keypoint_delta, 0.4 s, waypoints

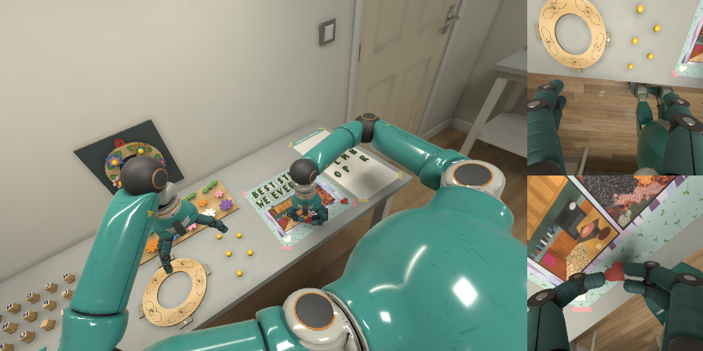R 35 691 466, 2 100 0, 98 -2 -18, 20, tips 0 -20 129, 12 17 131, -12 17 130. L -244 482 288, 1 100 0, 83 -1 56, 126, tips 0 75 145, 12 -74 147, -12 -74 147. Base. Camera 717, -12 69 71, 99 17 0

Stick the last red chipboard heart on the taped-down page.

R435510459511500498481501503t500503499i500499499m500497499 L500500500500500500500500500
